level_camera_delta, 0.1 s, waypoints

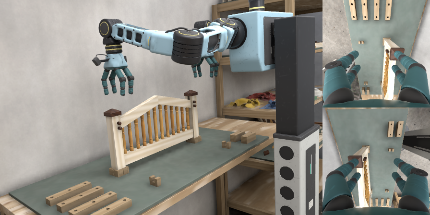R 206 127 1495, 0 100 0, 72 0 -69, 76, tips 18 -46 131, 19 46 131, -19 46 131, -19 -46 131. L -167 127 1102, 0 100 0, -72 0 69, 76, tips 19 46 132, 19 -46 131, -19 -46 131, -19 46 131. Base. Camera 485, -1 18 98, 100 8 0

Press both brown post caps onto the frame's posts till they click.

done
